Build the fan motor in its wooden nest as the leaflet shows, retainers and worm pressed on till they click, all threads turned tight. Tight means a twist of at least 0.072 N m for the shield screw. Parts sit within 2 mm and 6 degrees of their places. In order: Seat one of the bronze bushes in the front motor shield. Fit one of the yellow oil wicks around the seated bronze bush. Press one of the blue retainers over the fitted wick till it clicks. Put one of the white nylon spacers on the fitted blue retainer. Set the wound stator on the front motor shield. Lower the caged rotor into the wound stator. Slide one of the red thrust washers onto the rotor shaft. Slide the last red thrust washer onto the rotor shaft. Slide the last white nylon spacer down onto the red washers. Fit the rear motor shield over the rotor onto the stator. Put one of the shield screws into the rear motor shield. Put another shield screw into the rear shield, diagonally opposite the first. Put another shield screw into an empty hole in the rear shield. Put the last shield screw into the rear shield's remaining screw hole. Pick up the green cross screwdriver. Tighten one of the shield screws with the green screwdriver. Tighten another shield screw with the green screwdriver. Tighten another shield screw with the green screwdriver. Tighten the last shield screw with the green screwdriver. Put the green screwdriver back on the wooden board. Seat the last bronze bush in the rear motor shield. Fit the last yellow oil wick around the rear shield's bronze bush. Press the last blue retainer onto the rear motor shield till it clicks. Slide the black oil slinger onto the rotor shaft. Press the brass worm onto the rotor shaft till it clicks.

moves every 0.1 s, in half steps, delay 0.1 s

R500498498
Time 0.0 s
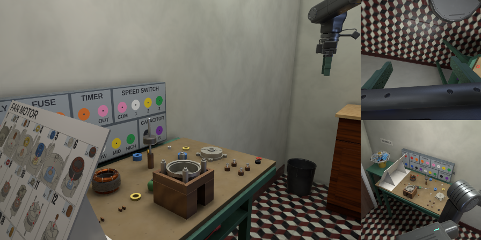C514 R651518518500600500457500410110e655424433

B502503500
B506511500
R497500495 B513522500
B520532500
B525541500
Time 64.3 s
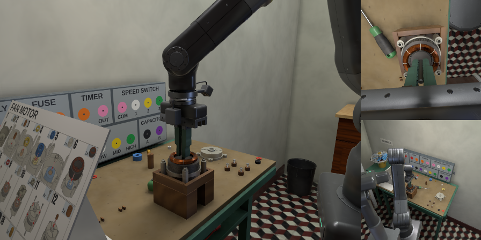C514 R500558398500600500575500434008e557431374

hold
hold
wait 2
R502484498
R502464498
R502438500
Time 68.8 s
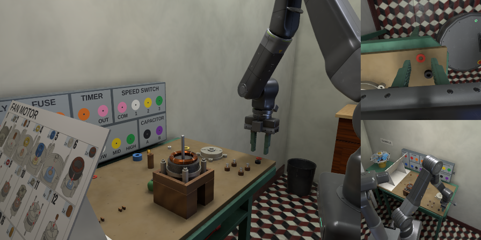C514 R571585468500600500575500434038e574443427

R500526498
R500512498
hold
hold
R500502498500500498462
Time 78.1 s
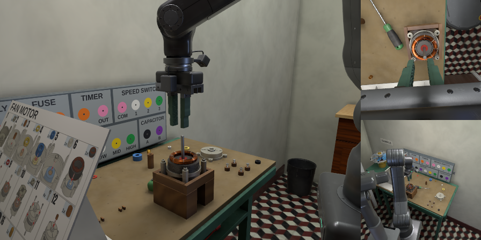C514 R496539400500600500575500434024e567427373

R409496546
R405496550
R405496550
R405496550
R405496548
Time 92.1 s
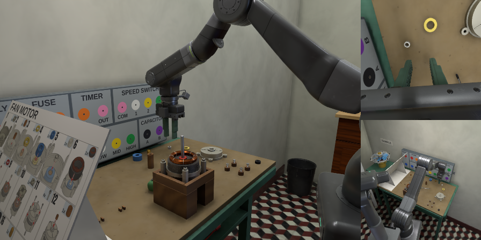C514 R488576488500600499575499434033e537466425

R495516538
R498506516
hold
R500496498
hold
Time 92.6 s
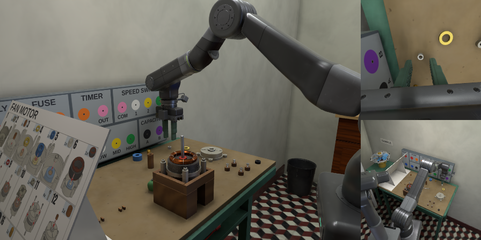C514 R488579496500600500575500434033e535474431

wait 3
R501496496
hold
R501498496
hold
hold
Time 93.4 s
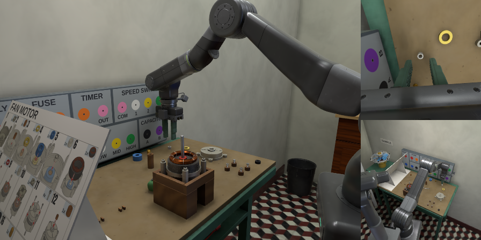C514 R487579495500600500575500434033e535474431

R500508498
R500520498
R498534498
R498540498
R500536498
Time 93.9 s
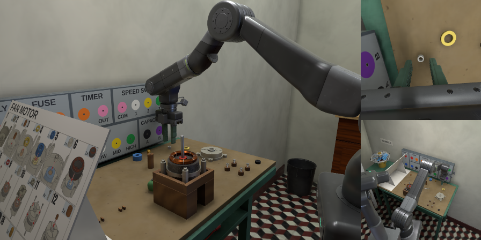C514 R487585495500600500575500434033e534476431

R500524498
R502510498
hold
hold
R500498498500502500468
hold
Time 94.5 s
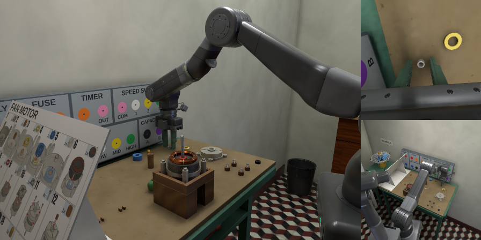C514 R487589495500600500575500434033e532479433

hold
hold
hold
hold
hold
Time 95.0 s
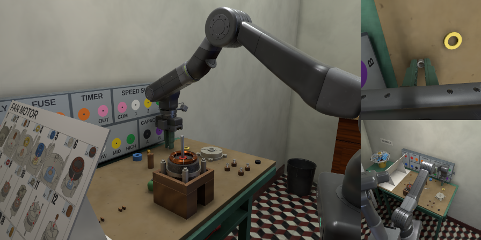C514 R487589495500600500574500433013e532480433

hold
R503482496
R503466492
R503452474
R506450454
R509448431
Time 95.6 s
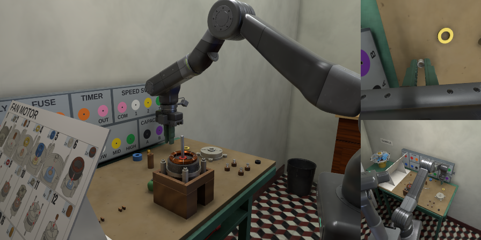C514 R487582492500600500574500433013e534475430

R514452413
R513452405500498500500
R513454405
R513454405
R513454405
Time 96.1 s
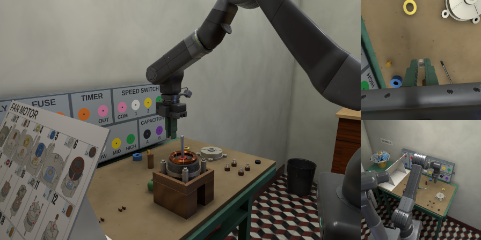C514 R490570469500600500575500434013e539456416

R513454403
R515454405
R515454405
R513454405
R513454405
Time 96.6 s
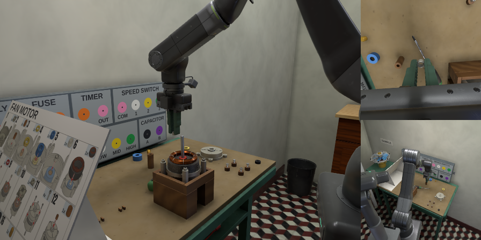C514 R494558444500600500575500434013e547442399

R512454407
R514454407
R514454407
R513454405
R512456407
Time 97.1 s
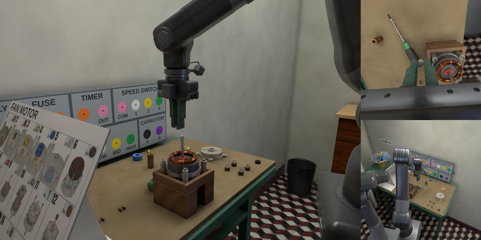C514 R497546419500600500575500434013e559431383

R514458413
R512462423
R510472443
R507482463
R504492482
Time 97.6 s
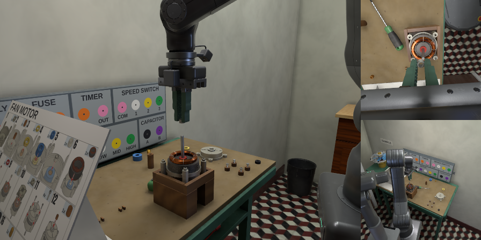C514 R499536399500600500575500434013e571426373

hold
hold
hold
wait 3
R502500502
hold
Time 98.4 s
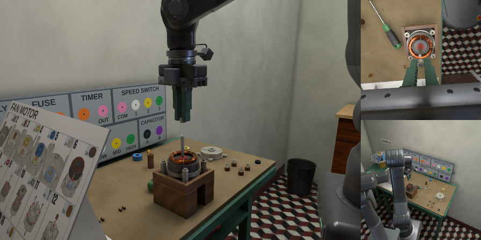C514 R500536397500600500575500434013e572425372

hold
hold
R502512500
R500526500
R500534500
R500534500
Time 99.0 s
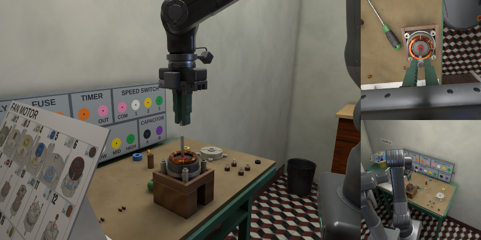C514 R499539398500600500575500434013e570426373

R502528500
R502518500
hold
hold
hold
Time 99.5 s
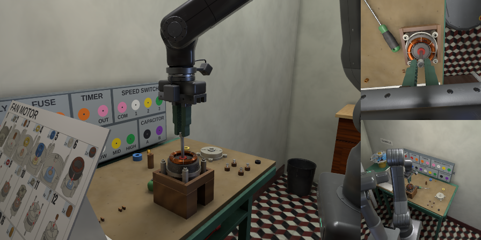C514 R499545398500600500575500434013e566427373

R502510500
R502524500
R504536501
R504540501
R504542501
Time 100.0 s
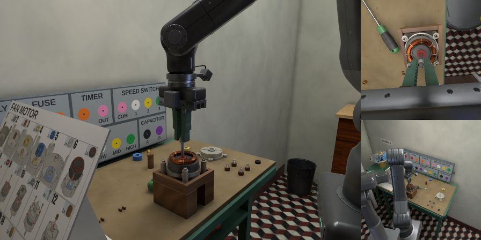C514 R499550398500600500575500434013e563429373

R502538500
R502528500
R502518498
hold
R502500500
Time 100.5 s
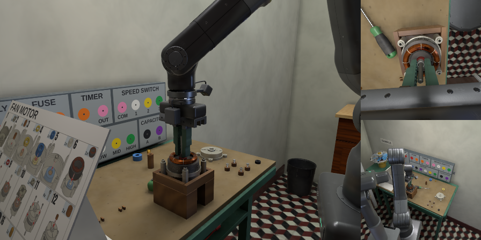C514 R500559398500600500575500434013e557431374

R502500500
hold
R502500500502500502510
hold
R502500500500500500500
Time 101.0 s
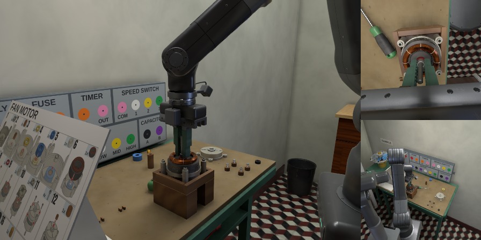C514 R500559398500600500575500434013e557431374

hold
hold
hold
R502482500
R502464500
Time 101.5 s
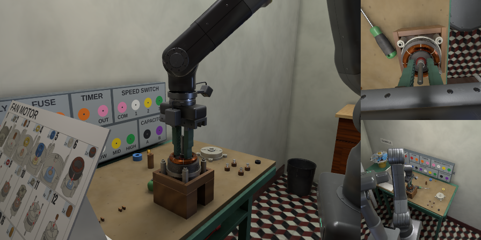C514 R500559398500600500575500434023e557431374

R502438500
R504424501
R505426505
R508444515500502500500
R514476534500504500500
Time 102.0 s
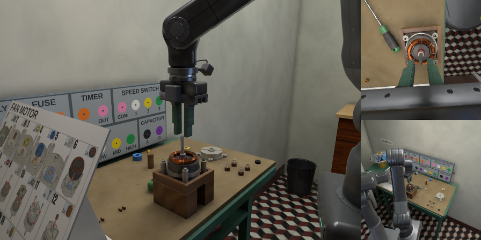C514 R500543398500600500575501434023e568427373

R519502553500504500540
R527524572500506500540
R531536585500508500540
R535544589500510500540
R535546589500510500540
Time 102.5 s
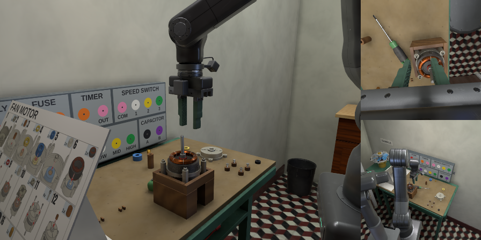C514 R505545414500600500572500430048e568427379

R535546589502508500540
R535544589502508500540
R535544587502508500535
R535546589500508500500
R535544589500508500500
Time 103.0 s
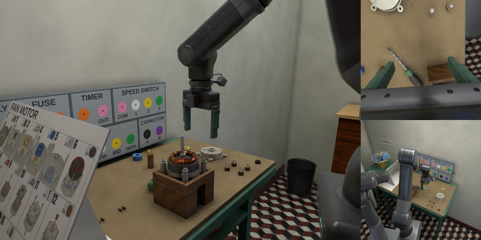C514 R514557438499600500566500425103e561432393

R535544587502508498500
R535544587502508498500
R533544587502508500500
R531542583502508500500
R529536572500508500500
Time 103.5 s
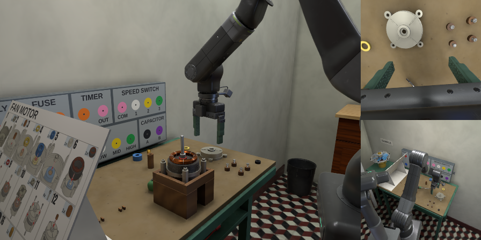C514 R523570462500600500560500420104e556441411

R521526553
R514516532502502500500
R508506513502502500500
hold
R500498498
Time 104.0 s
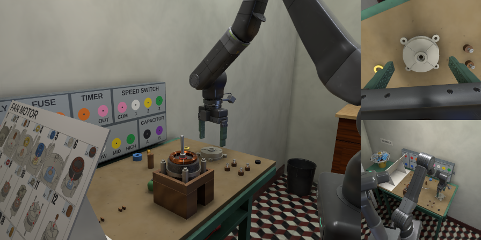C514 R528576475500600500556500417104e556447421

hold
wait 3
R499498496
hold
hold
hold
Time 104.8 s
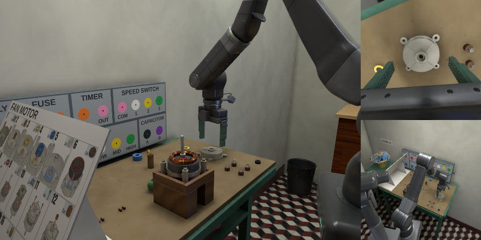C514 R528576475500600500556500417104e555447421

R502510498
R502522498
R502536498
R503542496
R501536496
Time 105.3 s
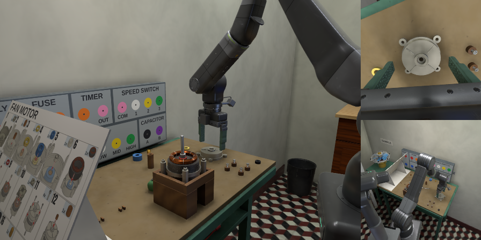C514 R528581475500600500556500417104e554450423

R500524498
R500512498
R502502498
hold
R502498498500500500460
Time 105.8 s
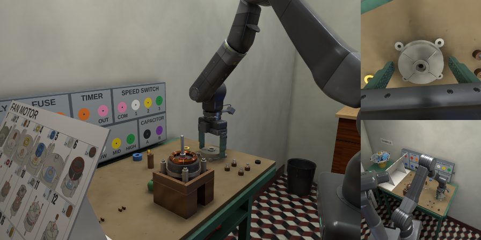C514 R528587475500600500556500417104e551453425

R500498498500500500460
R500498498500500500460
hold
R500498498500500500460
R500498498500500500490
R500498498502500500490
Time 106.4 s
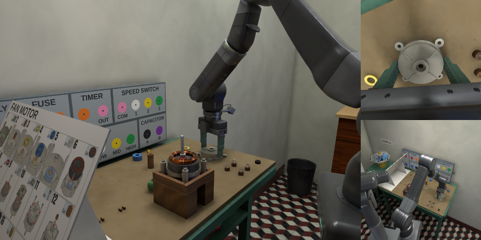C514 R528587475500600500556500417082e551453425

R500498498502500500490
R502498498500500500500
hold
hold
R500498498
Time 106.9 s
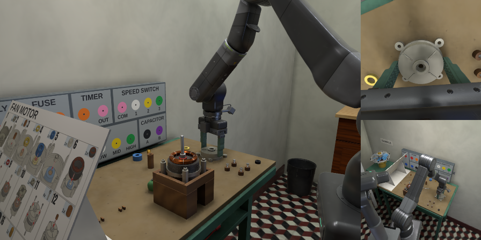C514 R528587475500600500556500417082e551453425

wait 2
R501482496
R499462492
R492444473500498500500
R483434449500494500500
R475432430500492500500
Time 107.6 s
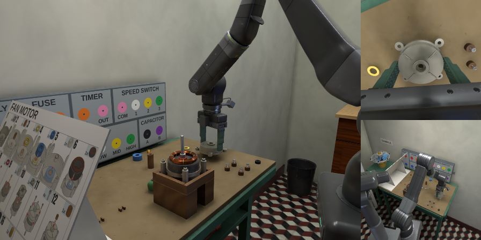C514 R526579471500600500557500418082e553449421

R473434418500492500500
R469436411500492500500
R469434411500492500500
R469436411500492500500
R469436413500492500500
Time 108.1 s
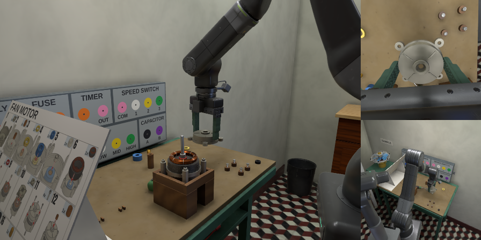C514 R518561449500600501563501423082e559436402

R469436413498492500500
R471436413498492500500
R469436411498492500500
R470440409500492502500
R468450407500492502500
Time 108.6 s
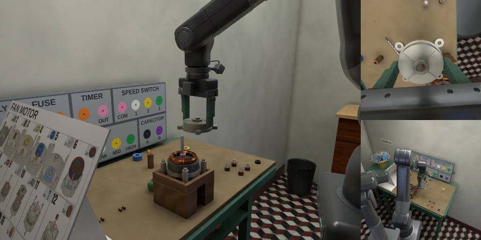C514 R510544426500600500569500427082e567428385

R467464403500492500500
R464480404498492500500
R467492411498492500500
R476500434498492500500
R485504458
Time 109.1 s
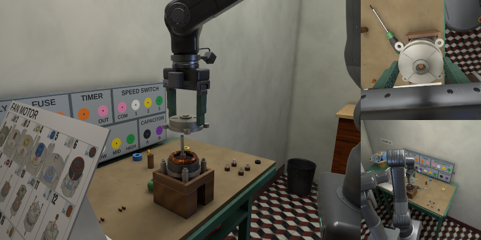C514 R501538401500600501574500433082e571426374

R494502481
hold
hold
hold
hold
hold
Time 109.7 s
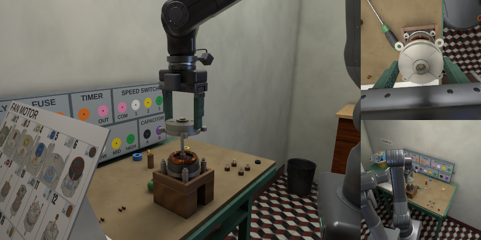C514 R500539397500600500575500434082e570426372

R502500502
hold
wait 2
R504512501
R504524503
R502532502
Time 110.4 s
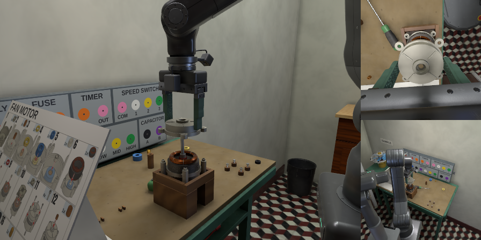C514 R500540398500600500575500434082e569426373

R502532500
R502526500
R502516500
R502508500
hold
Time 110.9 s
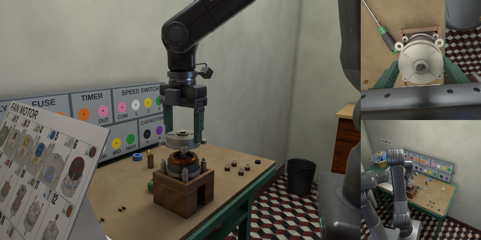C514 R500548398500600500575500434082e565428373

hold
hold
R504512499
R504526499
R504538501
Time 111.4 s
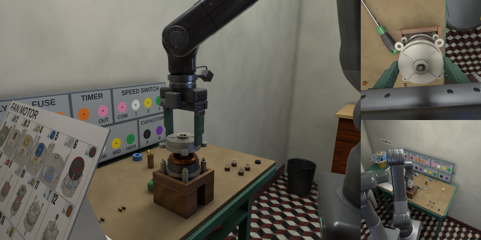C514 R500550398500600500575500434082e564428373

R502542500
R502536500
R502522500
R504508501
hold
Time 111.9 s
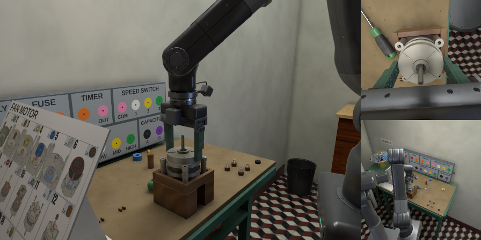C514 R500559398500600500575500434082e557431374

hold
R502500500500500502511
hold
hold
hold
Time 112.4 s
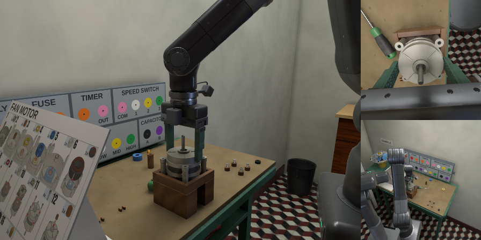C514 R500559398500600500575500434082e557431374

hold
hold
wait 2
R502482498
R502462498
R502436500
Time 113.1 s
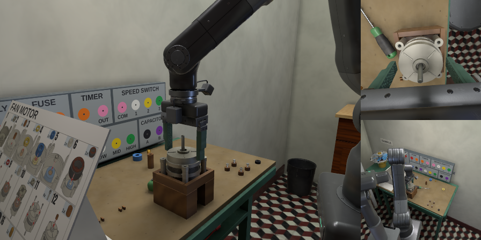C514 R500556398500600500575500434093e558431374

R504422501
R507430505
R511452511500504498500
R523488527500512498500
R533520541500522500460
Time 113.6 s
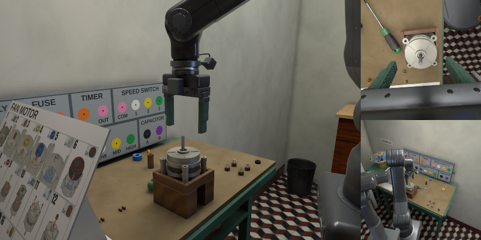C514 R502541400500600500573500432093e570426373

R545544556500528500460
R554556566500532500460
R559562570500534500500
R559562570502536500460
R559562572502536500465
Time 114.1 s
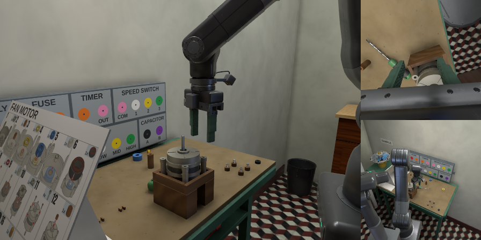C514 R515554416500600499552500414053e567427380

R559562572502534500500
R559562570500534500500
R558560568500536500500
R554558566502534500500
R549552559502528500500
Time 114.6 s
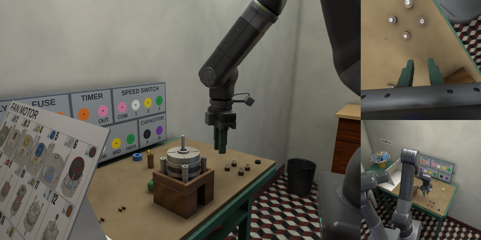C514 R530571435499600499521500402026e561433395

R539538543502522500500
R525524527500514498500
R513510512500506498500
R504502503502502500500
hold
